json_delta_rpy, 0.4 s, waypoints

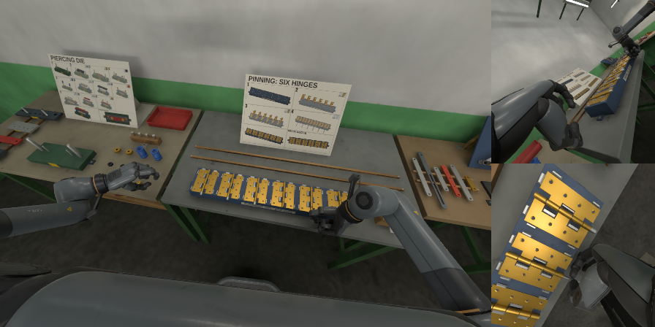R 370 -191 47, 13 82 -56, -26 -52 -81, 0, tips 17 36 108, 25 55 109, 6 44 63, -14 42 56. L 439 369 95, 37 -52 -77, -45 63 -64, 15, tips 17 -24 108, 26 -68 109, 6 -44 75, -13 -40 67. Base. Head 6 54. Camera 123 7 676, 59 6 -81, 10 -99 0

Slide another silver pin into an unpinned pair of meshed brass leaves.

{"right": {"position": {"x": 8.8, "y": 0.2, "z": 0.2}, "rotation": {"roll": -0.1, "pitch": -0.1, "yaw": -0.1}, "thumb": {"thumb_x": 1.3, "thumb_y": 6.8, "thumb_z": -3.0}, "index": {"index_x": -0.5, "index_y": -6.4, "index_z": -3.8}, "middle": {"middle_x": 0.0, "middle_y": 0.0, "middle_z": -0.1}, "ring": {"ring_x": 0.1, "ring_y": 0.0, "ring_z": -0.1}}, "left": {"position": {"x": 0.0, "y": 0.1, "z": 0.1}, "thumb": {"thumb_x": 0.0, "thumb_y": 0.7, "thumb_z": 0.9}, "index": {"index_x": -0.1, "index_y": -0.1, "index_z": 0.0}, "middle": {"middle_x": 0.0, "middle_y": -0.4, "middle_z": -0.4}, "ring": {"ring_x": -0.2, "ring_y": 0.0, "ring_z": 0.1}}, "head": {"pan": 0.2, "tilt": 0.0}}
